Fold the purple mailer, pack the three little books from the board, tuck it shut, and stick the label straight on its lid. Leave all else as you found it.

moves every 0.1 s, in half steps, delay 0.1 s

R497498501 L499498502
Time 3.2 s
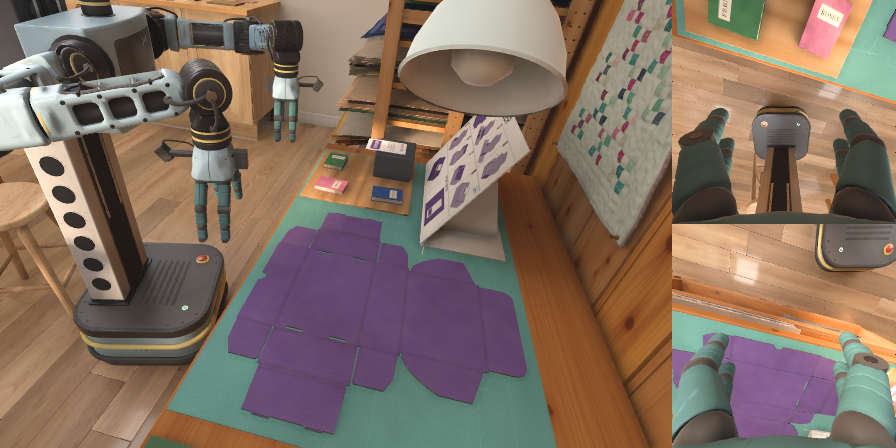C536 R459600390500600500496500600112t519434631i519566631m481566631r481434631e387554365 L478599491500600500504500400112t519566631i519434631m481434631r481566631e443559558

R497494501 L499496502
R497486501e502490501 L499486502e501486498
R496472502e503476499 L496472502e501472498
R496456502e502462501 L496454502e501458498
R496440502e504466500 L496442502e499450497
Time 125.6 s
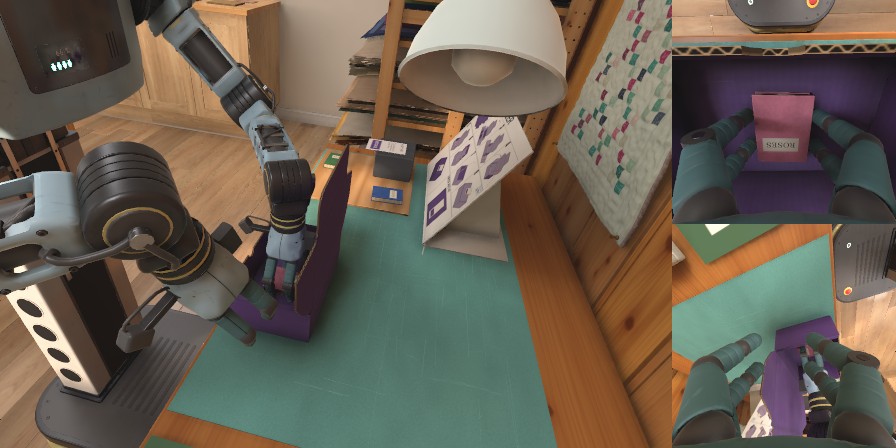C536 R479593327521593531417500556045t518469631i519531631m481531631r481469631e397549281 L490632381500600500525500597056t518535631i519463631m481463631r481534631e461572453

Lt500510500i500492500m500492500r500511500
Li500491500m500490500r500511500
Lt500503501i500492500r500506500
L499484502t500502500i500491499m500492499r500503500
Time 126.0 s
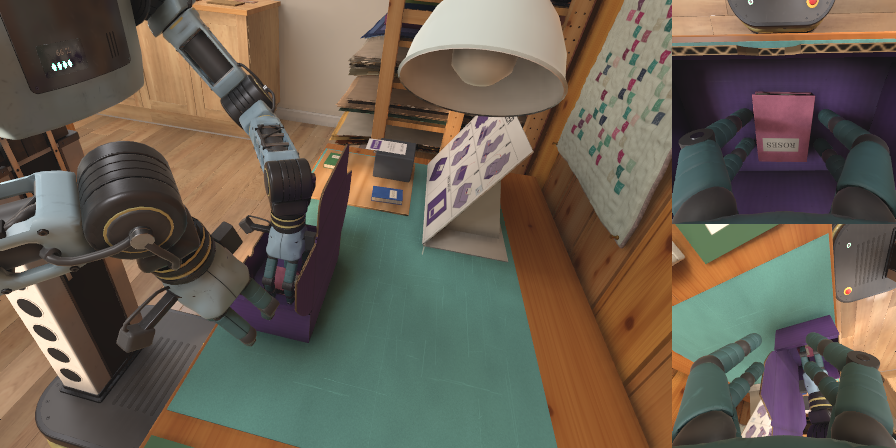C536 R480593327521593531417500556045t518469631i519531631m481531631r481469631e397549281 L490632382500600500525500597070t518544631i519458631m481457631r481544631e461572453

L499442502r500501500
L499398502t500503500i500496500m500497500r500502500
L499374502t500502500i500500501m500501500
L500380507502498501500
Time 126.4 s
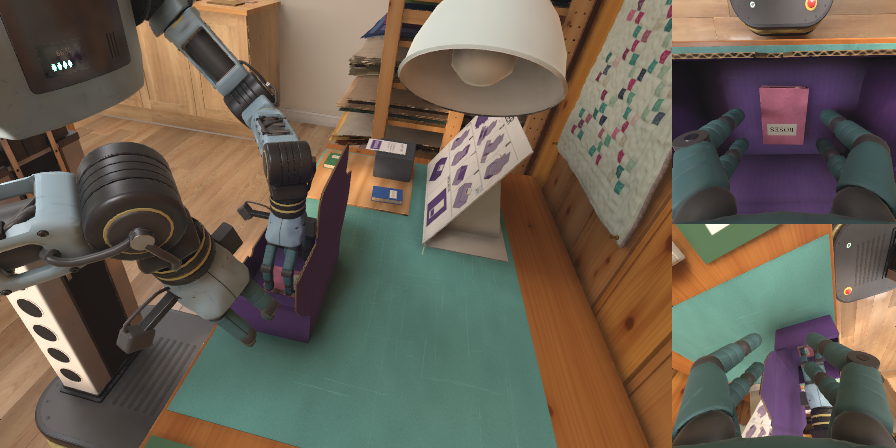C536 R480593327521593531417500556045t518469631i519531631m481531631r481469631e397549281 L490622381501600500525500597079t518546631i519451631m481451631r481546631e463571454

L503412518502492501500i500502500
L507444540502480501500e517484530
L515468576499462502500e515484566
L524480608500448500500e515476600
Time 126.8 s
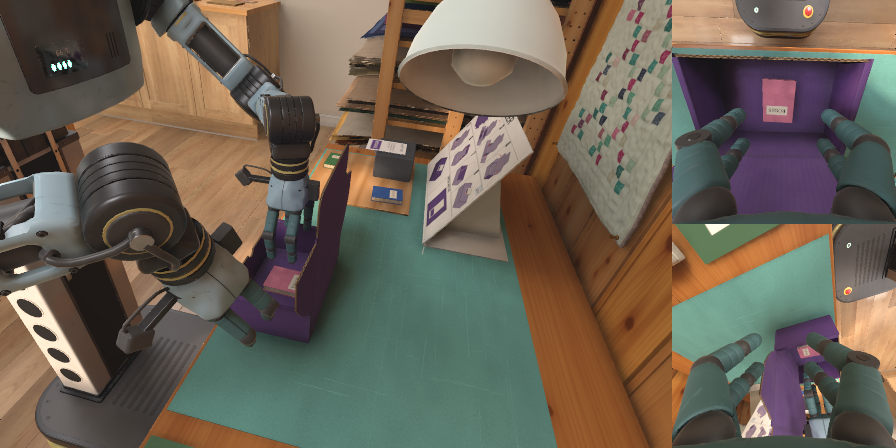C536 R480593327521593531417500556045t518469631i519531631m481531631r481469631e397549281 L491607385501600500519500598078t518547631i519453631m481453631r481547631e466567455

L528486627500438500500e502478613
L530490635502436501500e488482611
L530492635501436503500
L529494637502438501500
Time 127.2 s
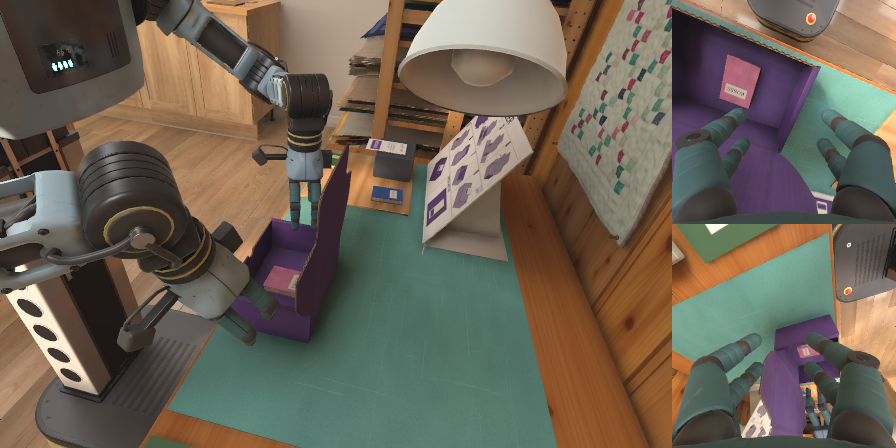C536 R480593327521593531417500556045t518469631i519531631m481531631r481469631e397549281 L496605406501600500483500599078t518547631i519453631m481453631r481547631e467564473

L527496636502442501500
L526498638502446501500
L524500637500450500500
L524500637500454500500
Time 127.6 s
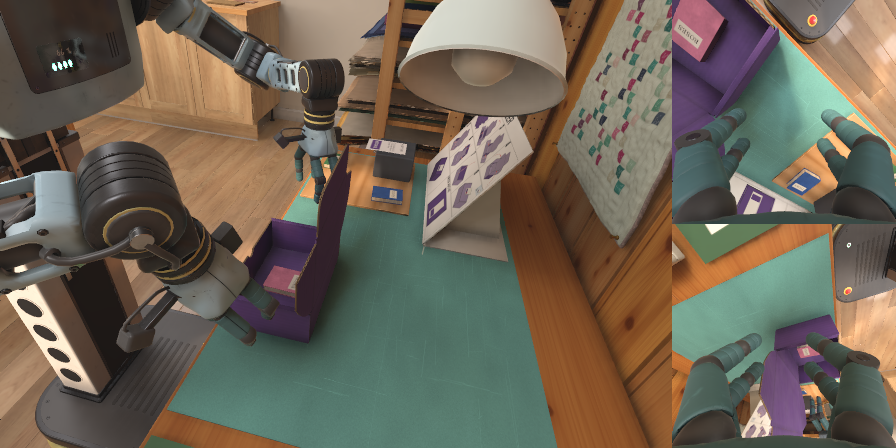C536 R480593327521593531417500556045t518469631i519531631m481531631r481469631e397549281 L501604429500600499451500587078t518547631i519453631m481453631r481547631e461561491

L523500635503456499500
L520500636503458499500
L520500636503458499500
L520502636500460500500
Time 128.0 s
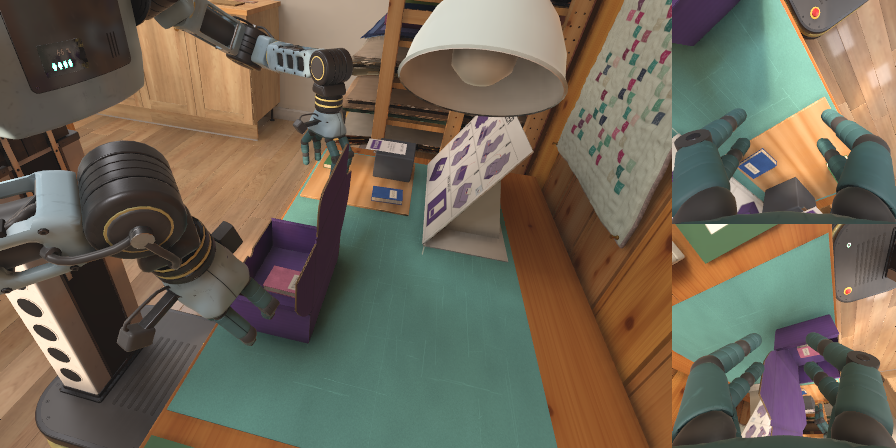C536 R480593327521593531417500556045t518469631i519531631m481531631r481469631e397549281 L505604452500600500430500571078t518547631i519453631m481453631r481547631e452555506

L520502636500460500500
L520504636500462500500
L518504635503462499500
L516506634503464499500
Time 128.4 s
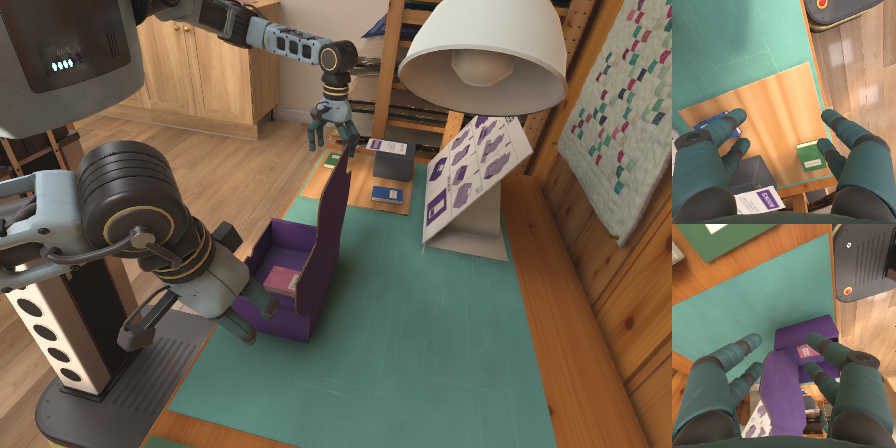C536 R480593327521593531417500556045t518469631i519531631m481531631r481469631e397549281 L509605476500600499415500553078t518547631i519453631m481453631r481547631e445545516

L516508634503466499500
L515508636500468500500
L513510636500470500500
L510510618501474498500
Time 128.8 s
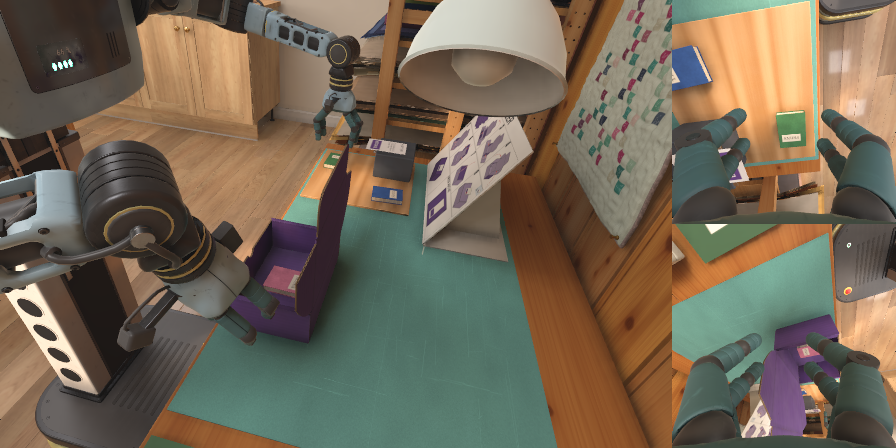C536 R480593327521593531417500556045t518469631i519531631m481531631r481469631e397549281 L512607499500600499406500535078t518547631i519453631m481453631r481547631e441537520

L505506577503482499500
hold
hold
hold
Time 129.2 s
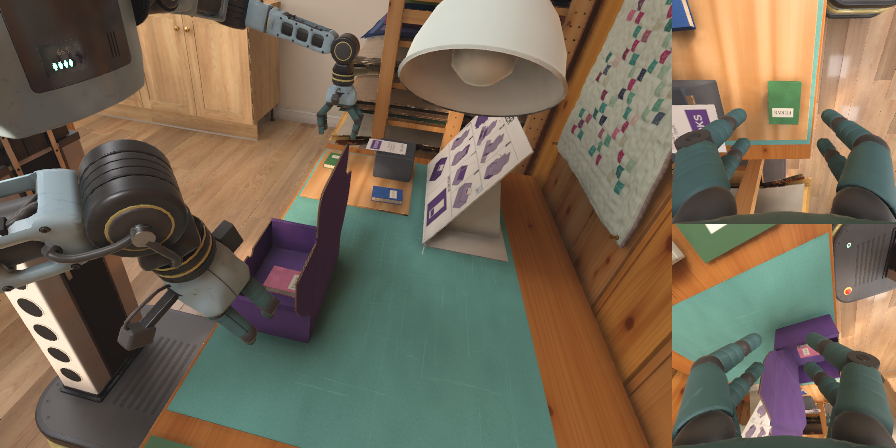C536 R480593327521593531417500556045t518469631i519531631m481531631r481469631e397549281 L514608512500600500403500525078t518547631i519453631m481453631r481547631e440535521

hold
hold
L497540501
L498578503t500499500i500502500m500503500r500499500
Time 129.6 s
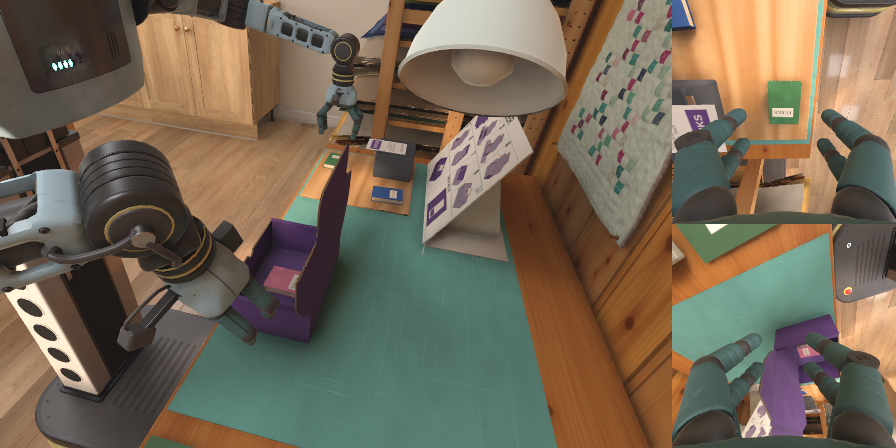C536 R480593327521593531417500556045t518469631i519531631m481531631r481469631e397549281 L514608512500600500403500525078t518547631i519453631m481453631r481547631e440535521

L498600503i500501500m500501500
L499592502i500502500m500502500
L497578501t500495500i500508500m500508500r500493500
L497564498t500496500i500504500m500504500r500496500
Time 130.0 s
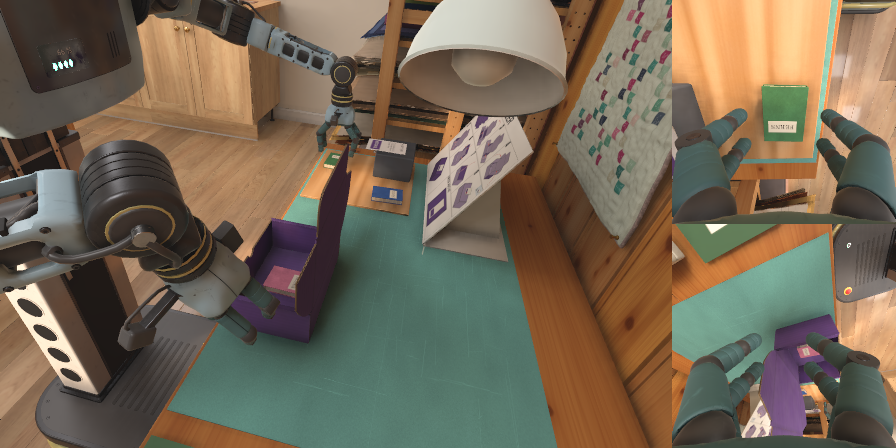C536 R480593327521593531417500556045t518469631i519531631m481531631r481469631e397549281 L514624512499600500403499525076t518546631i519454631m481454631r481546631e441544518

L498544499t500496500i500507500m500507500r500494500
L498526499t500499500i500499500m500499500r500499500
Li500499500m500499500
L497504501r500501500
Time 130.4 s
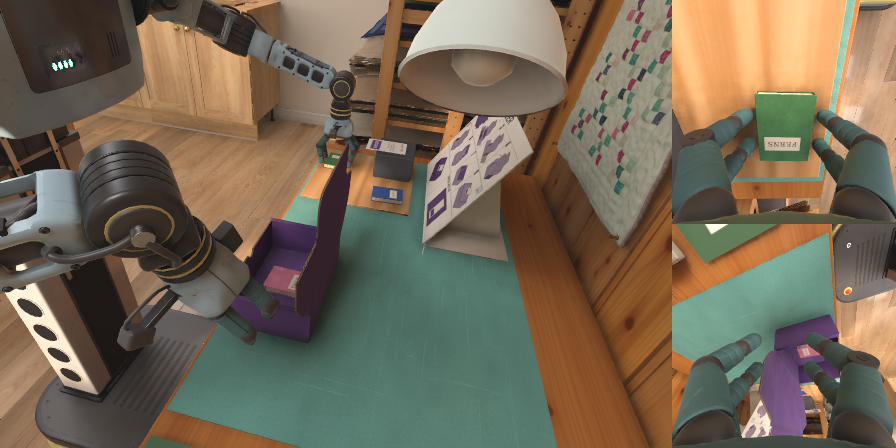C536 R480593327521593531417500556045t518469631i519531631m481531631r481469631e397549281 L514631512500600500403500525066t518542631i519460631m481459631r481541631e442549515

hold
Lt500494500i500505500m500505500r500494500
Lt500489500m500511500r500490500
Lm500505500r500495500
Lt500495500i500505500m500505500r500495500
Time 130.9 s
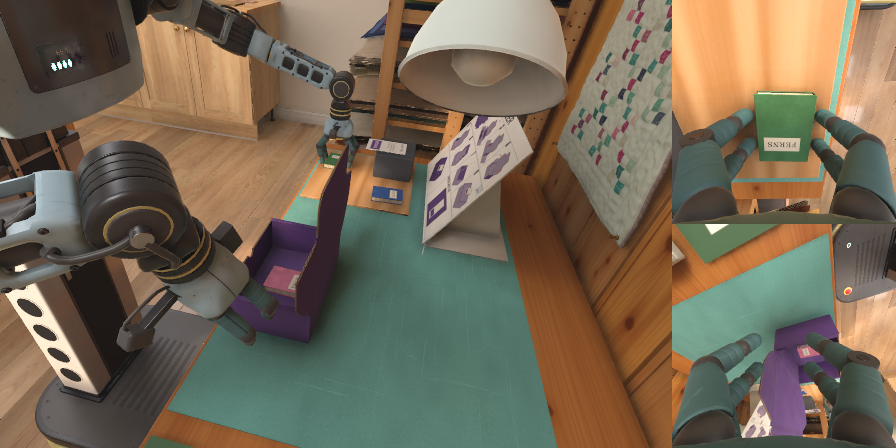C536 R480593327521593531417500556045t518469631i519531631m481531631r481469631e397549281 L514631512500600500403500525061t518538631i519461631m481462631r481538631e442549515

L498502499t500501500i500505500m500501500r500495500
Li500501500
Lt500494499i500507499m500508499r500493499
Lt500488498i500515498m500516498r500485497
Lt500484497i500521496m500522496r500479495
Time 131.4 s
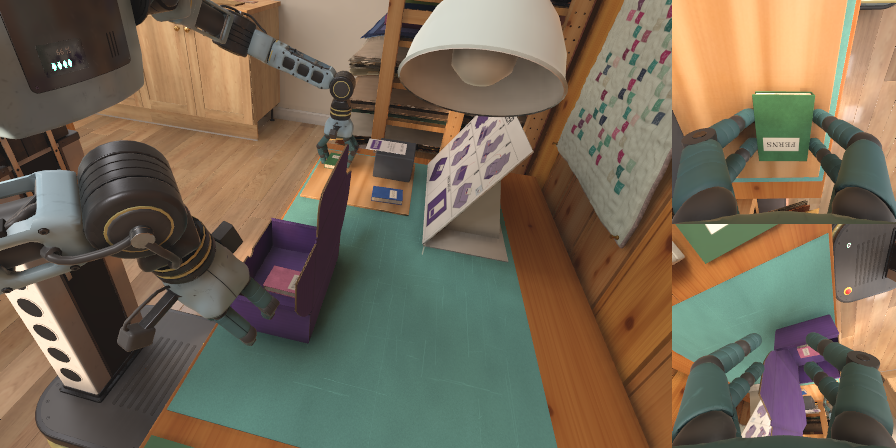C536 R480593327521593531417500556045t518469631i519531631m481531631r481469631e397549281 L514631512500600500403500525056t518535631i519463631m481463631r481535631e442549515

Lt500486498
Lm500522496
Li500521496m500521496r500481496
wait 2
L497482501
L497460498
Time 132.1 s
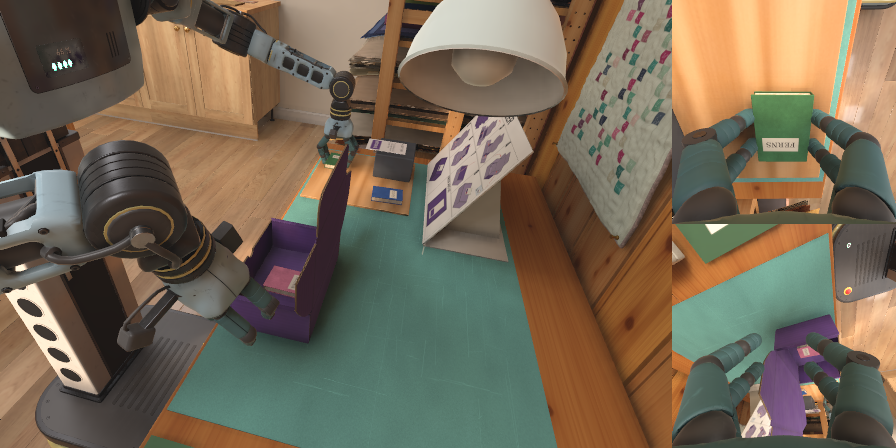C536 R480593327521593531417500556045t518469631i519531631m481531631r481469631e397549281 L514631512500600500403500525053t518533631i519464631m481464631r481533631e442549515

L499430494
L498410489
L497396482
L498394477
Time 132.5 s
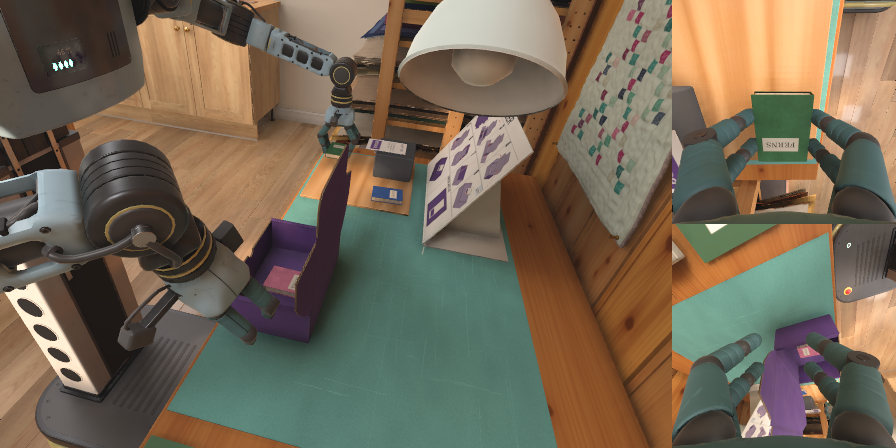C536 R480593327521593531417500556045t518469631i519531631m481531631r481469631e397549281 L514620511500600500403500525053t518533631i519464631m481464631r481533631e441544518

L497420482
L498456489
hold
hold
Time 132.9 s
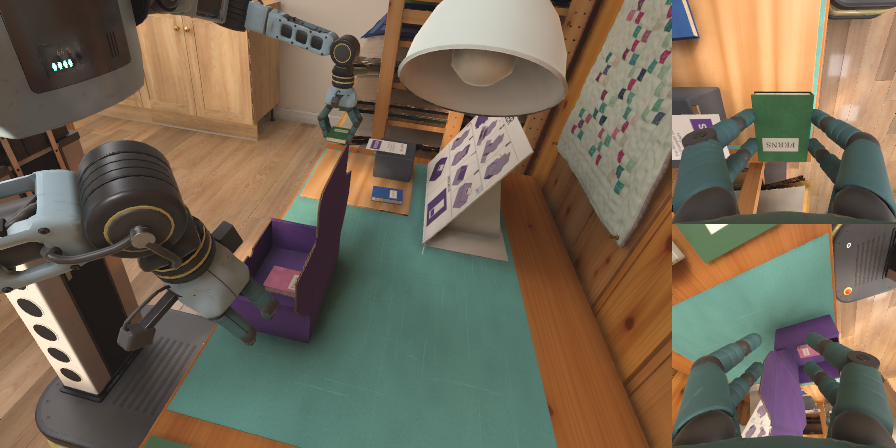C536 R480593327521593531417500556045t518469631i519531631m481531631r481469631e397549281 L514608508500600500403500525053t518533631i519464631m481464631r481533631e440536521

hold
L491496454500516500500
L485492408500532500500
L480490371500544500500
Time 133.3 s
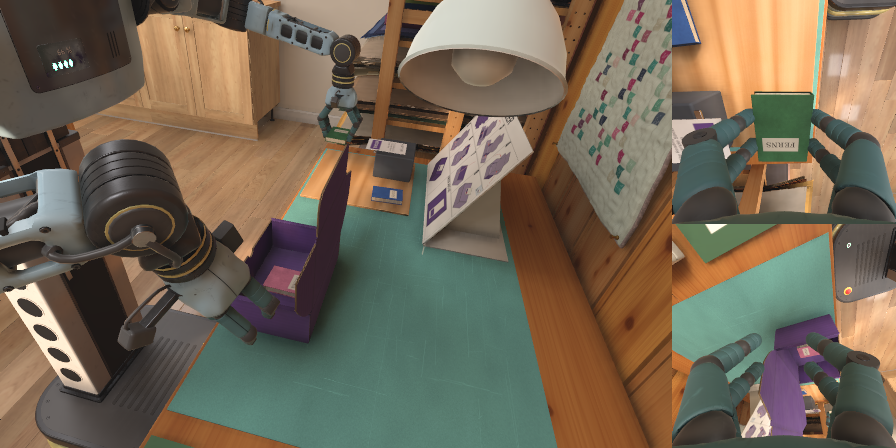C536 R480593328521593531417500556045t518469631i519531631m481531631r481469631e397549281 L513608505500600500404500529053t518533631i519464631m481464631r481533631e440536521

L477490362498548499500
L477492362498548499500
L477492362498548499500
L475494361499548502500
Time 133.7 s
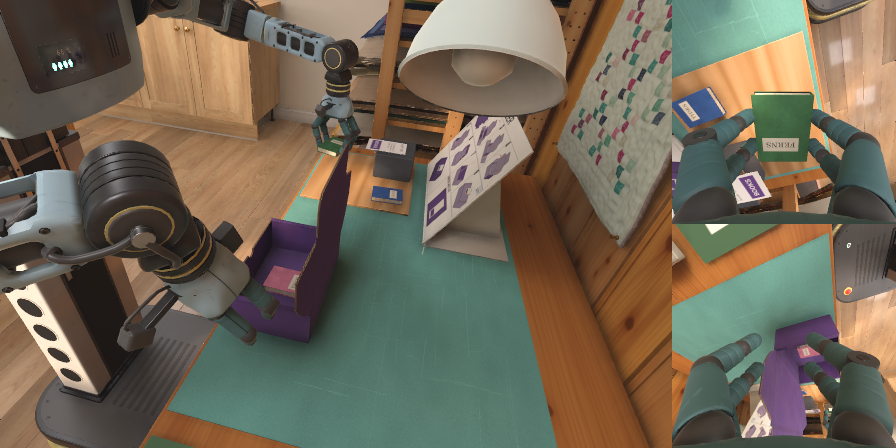C536 R480593327521593531417500556045t518469631i519531631m481531631r481469631e397549281 L510606482500600500416500554053t518533631i519464631m481464631r481533631e442541519

L475494361499548502500
L475496361499548502500
L474496362498548499500
L473496364498548499500
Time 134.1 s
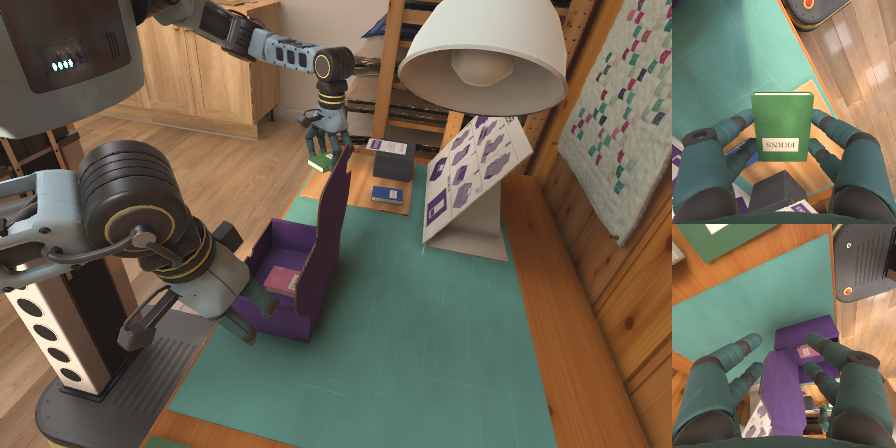C536 R480593327521593531417500556045t518469631i519531631m481531631r481469631e397549281 L506606458500600501435499576053t518533631i519464631m481464631r481533631e448551511

L473496364498548499500
L473498364498548499500
L471498363500550500500
L470500365499554502500
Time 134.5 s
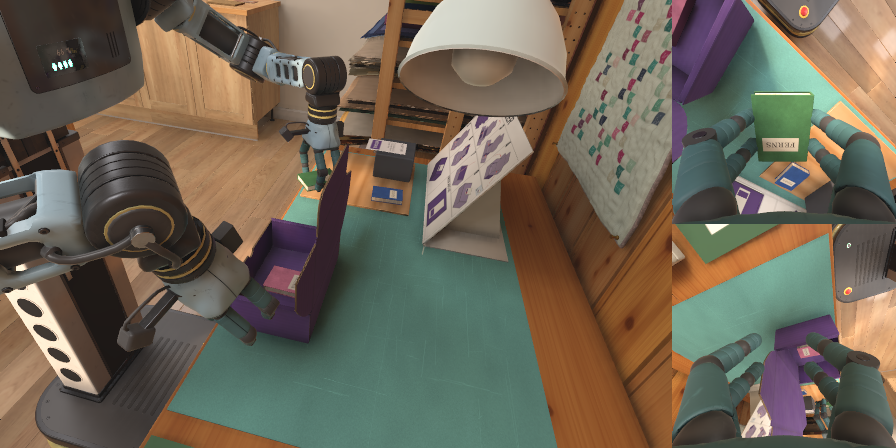C536 R480593327521593531417500556045t518469631i519531631m481531631r481469631e397549281 L501606434500600500459500591053t518533631i519464631m481464631r481533631e456560498

L468500364499558502500
L467502365497560501500
L467502365498560499500
L466502367498558499500
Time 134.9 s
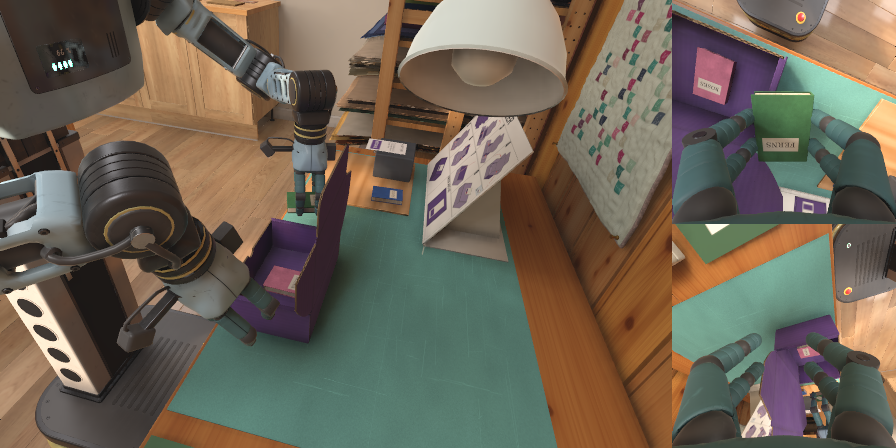C536 R480593327521593531417500556045t518469631i519531631m481531631r481469631e397549281 L496606411499600501492499600053t518533631i519464631m481464631r481533631e464564481

L468506372498552499500
L473514390498538499500
L480530409497522501500
L486558432497510501500
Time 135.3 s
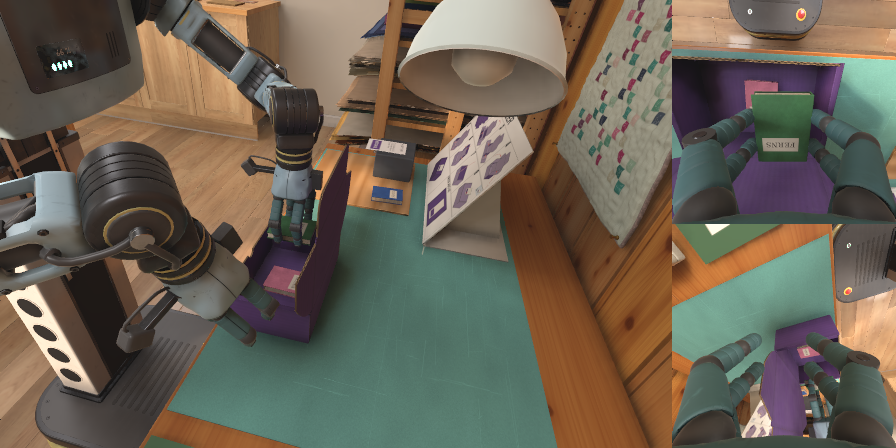C536 R480593327521593531417500556045t518469631i519531631m481531631r481469631e397549281 L491608389500600501521499598053t518533631i519464631m481464631r481533631e468565463

L490582449
L494588468
L496578483
L498560496
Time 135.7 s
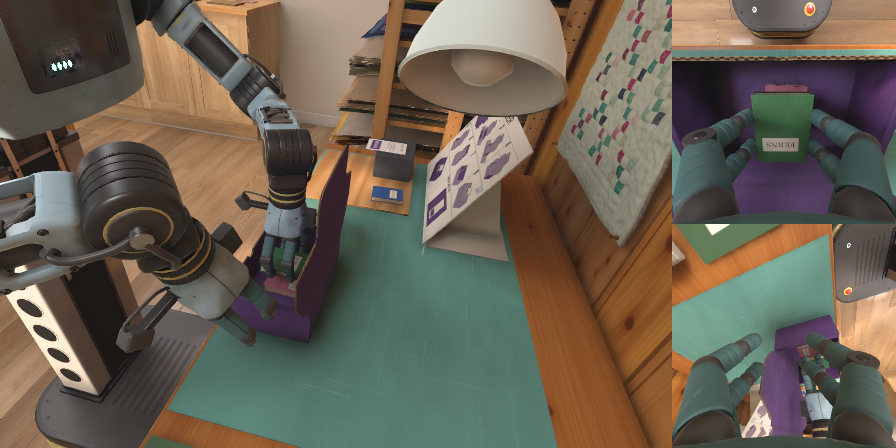C536 R480593327521593531417500556045t518469631i519531631m481531631r481469631e397549281 L489620380499600501524499597053t518533631i519464631m481464631r481533631e466567453

L499546502
L500528504
L500518504t500491499i500516498m500517498r500486498
Lt500497500i500505500m500506500r500495500
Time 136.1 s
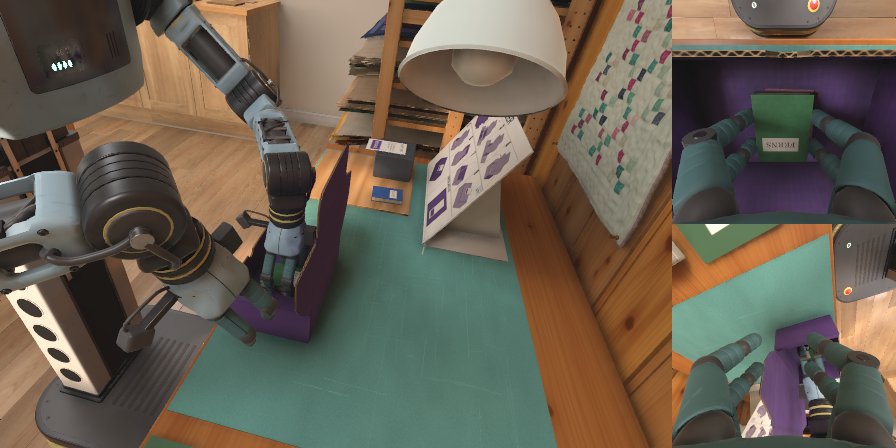C536 R480593327521593531417500556045t518469631i519531631m481531631r481469631e397549281 L489628380500600500524500597053t518533631i519464631m481464631r481533631e464569452

Lt500501500i500499500m500499500r500501500
Lt500503500i500497500m500497500r500503500
Lt500505500i500495500m500495500r500505500
Lt500510500i500491500m500491500r500509500
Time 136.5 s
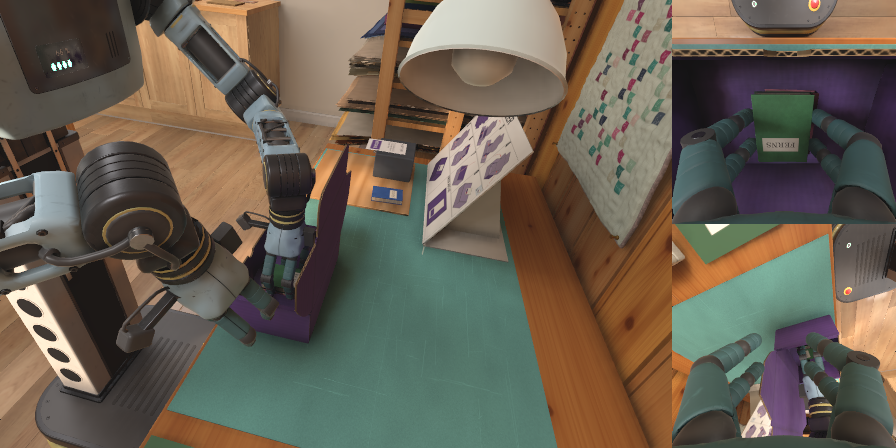C536 R479593327521593531417500556045t518469631i519531631m481531631r481469631e397549281 L489629380500600500524500597057t518535631i519462631m481462631r481536631e464569452

Lt500508500i500494500m500493500
Lt500504500i500498500m500497500r500505500
hold
Lm500501500
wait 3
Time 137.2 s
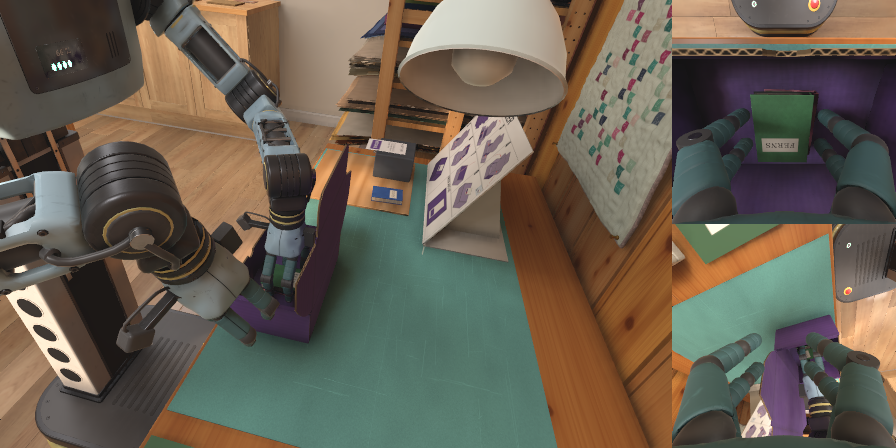C536 R480593327521593531417500556045t518469631i519531631m481531631r481469631e397549281 L489629380500600500524500597070t518543631i519457631m481456631r481543631e464569452

hold
L498498503
L500498504
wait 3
L499454502t500502500i500498500m500498500r500502500
L499410502t500504500i500496500m500497500r500504500
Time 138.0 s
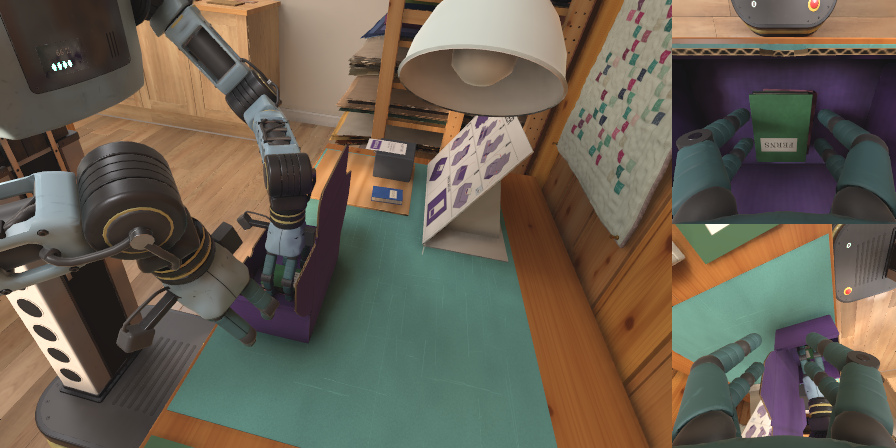C536 R480593327521593531417500556045t518469631i519531631m481531631r481469631e397549281 L489629380500600500524500597070t518543631i519457631m481456631r481543631e464569453

L499382502
L498388506
L502416527
L507446556m500499500
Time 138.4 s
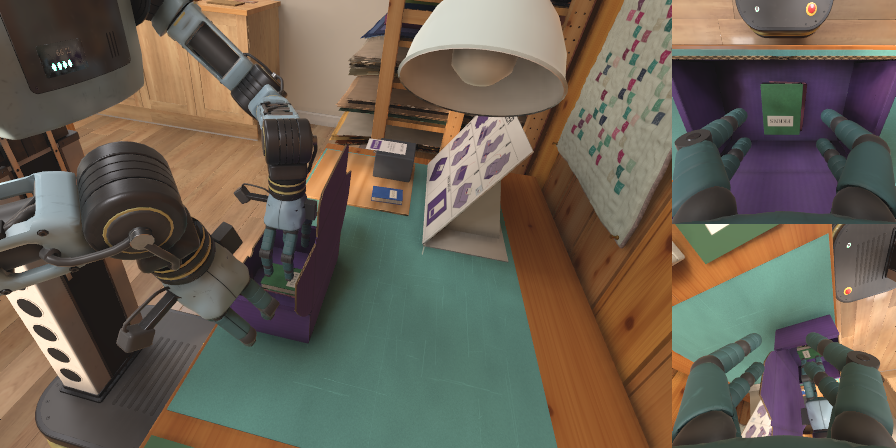C536 R480593327521593531417500556045t518469631i519531631m481531631r481469631e397549281 L489613380500600500524500597077t518547631i519454631m481454631r481546631e467566454

L513472591500498500500
L516484617500496500500
L519490631
L523492635502496501500
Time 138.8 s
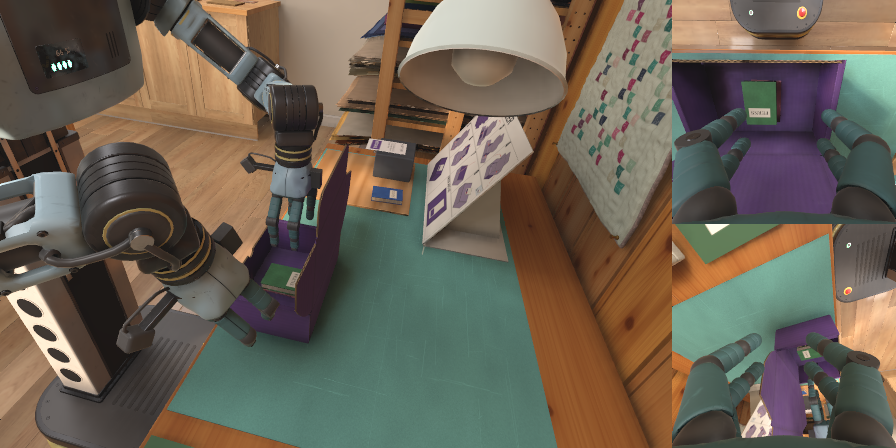C536 R480593327521593531417500556045t518469631i519531631m481531631r481469631e397549281 L491605393500600499523501597078t518547631i519453631m481453631r481547631e468565465

L524494637
L530496635502496501500
L534496633
L541498628502496501500
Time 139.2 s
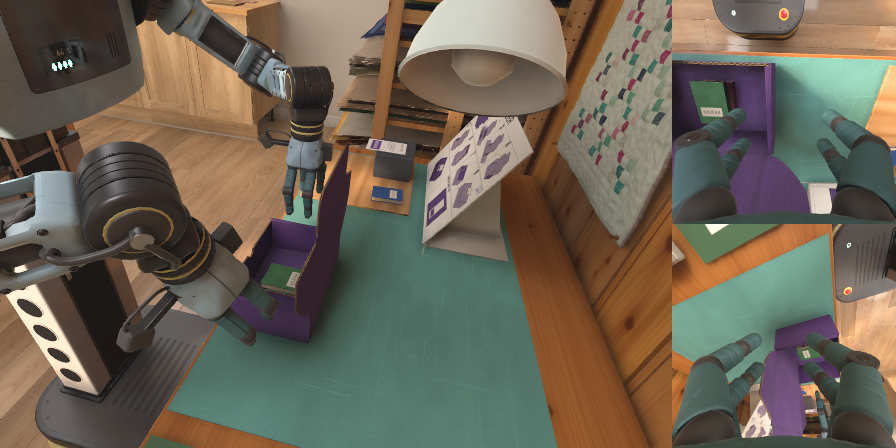C536 R480593327521593531417500556045t518469631i519531631m481531631r481469631e397549281 L496604416500600499521501598078t518547631i519453631m481453631r481547631e464562485

L555500623
L569500615503496499500
L581502607
L590504600501496498500
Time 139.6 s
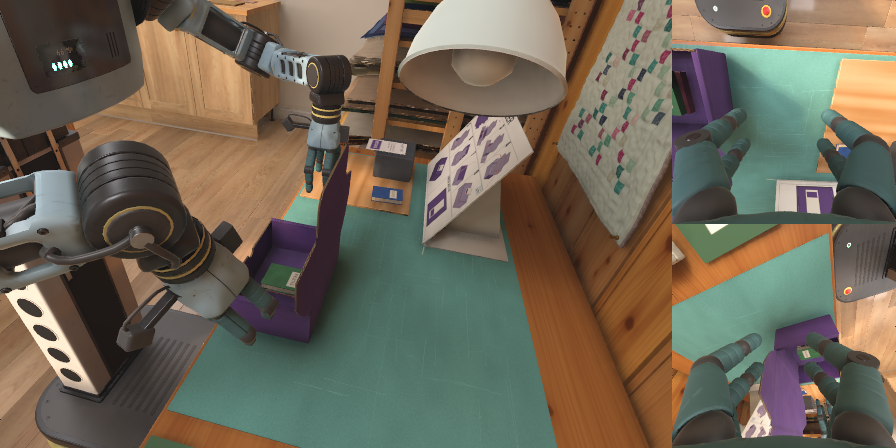C536 R480593327521593531417500556045t518469631i519531631m481531631r481469631e397549281 L505604437499600499519501598078t518547631i519453631m481453631r481547631e460556498

L598506591
L605506584501496498500
L611508576
L614508570501498498500
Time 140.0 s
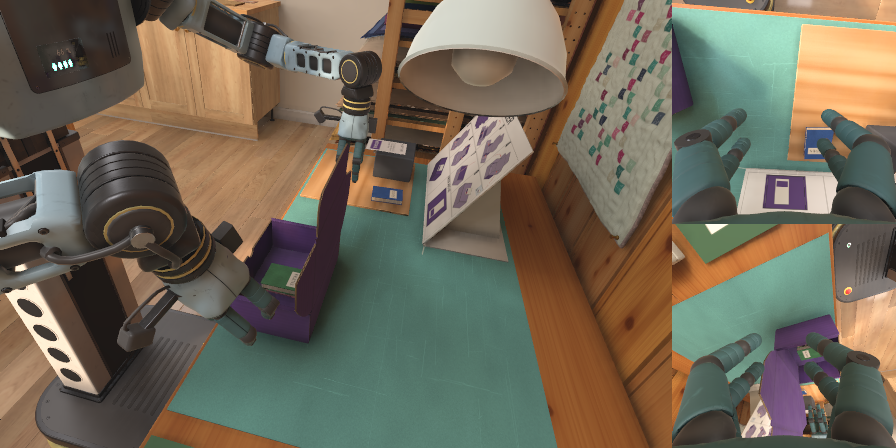C536 R480593327521593531417500556045t518469631i519531631m481531631r481469631e397549281 L522605453499600499517501599078t518547631i519453631m481453631r481547631e461552500

L617510563501498498500
L612512555
L579508536
hold
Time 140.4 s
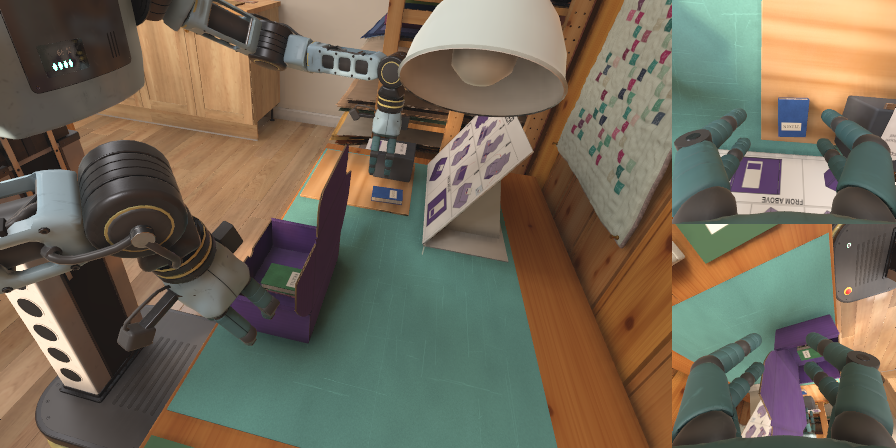C536 R480593327521593531417500556045t518469631i519531631m481531631r481469631e397549281 L542607465499600499516501599078t518547631i519453631m481453631r481547631e470550490

hold
hold
hold
hold
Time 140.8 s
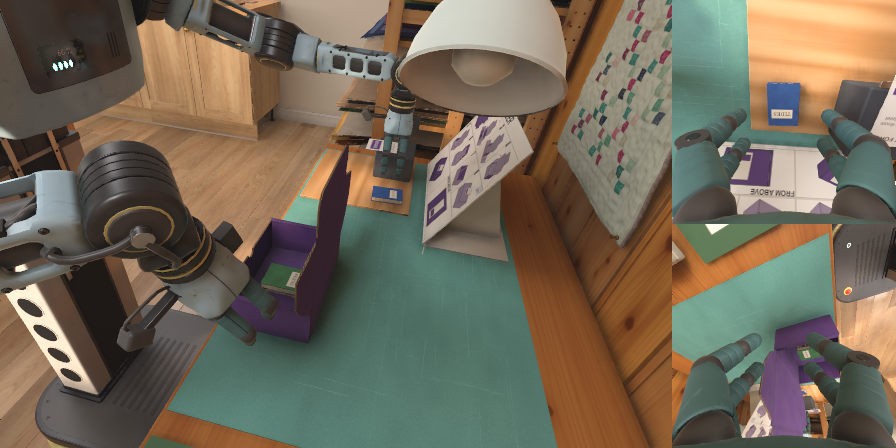C536 R480593327521593531417500556045t518469631i519531631m481531631r481469631e397549281 L547608467500600500516500599078t518547631i519453631m481453631r481547631e473548485

hold
L499500497
L498498496
hold
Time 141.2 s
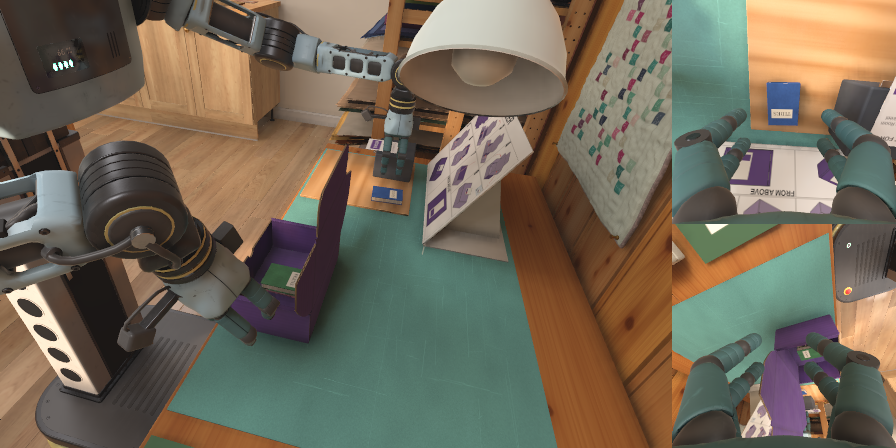C536 R480593327521593531417500556045t518469631i519531631m481531631r481469631e397549281 L547608467500600500516500599078t518547631i519453631m481453631r481547631e473548485

hold
hold
L500540500
L503578499t500499500i500502500m500502500r500498500
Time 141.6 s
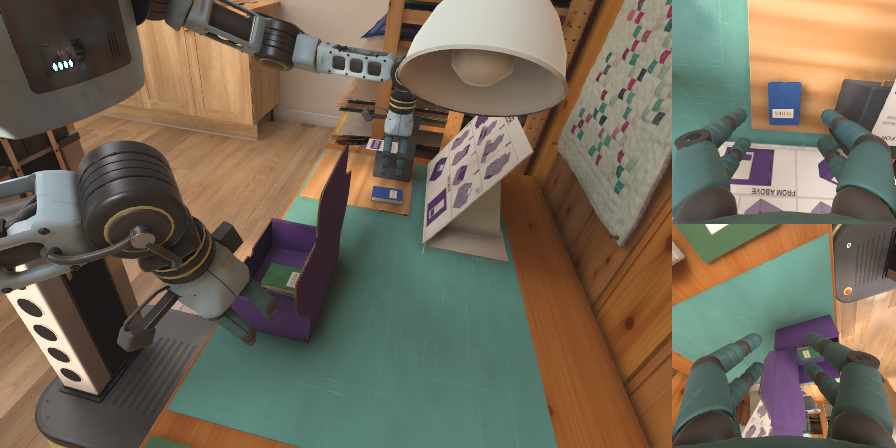C536 R480593327521593531417500556045t518469631i519531631m481531631r481469631e397549281 L547608466500600500516500599078t518547631i519453631m481453631r481547631e473548485

L503600499i500501500m500501500r500499500
L503592499501502498500i500502500
L500576500500502496500t500495500i500508500m500507500r500493500
L498562499502502494500t500496500i500504500m500504500r500496500
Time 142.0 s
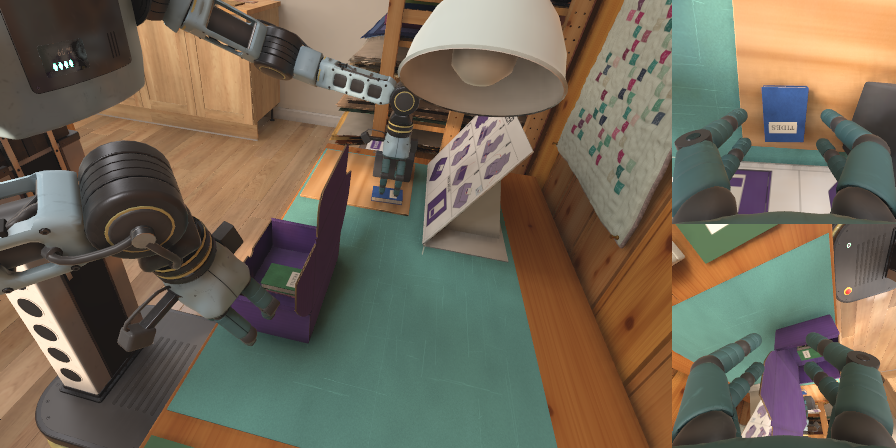C536 R480593327521593531417500556045t518469631i519531631m481531631r481469631e397549281 L548624466499600500516500599076t518546631i519454631m481454631r481546631e474551478

L497544501500500493500t500496500i500507500m500507500r500493500
L497528501t500499500i500499500m500501500r500499500
Li500499500m500499500r500501500
L497504501m500498500
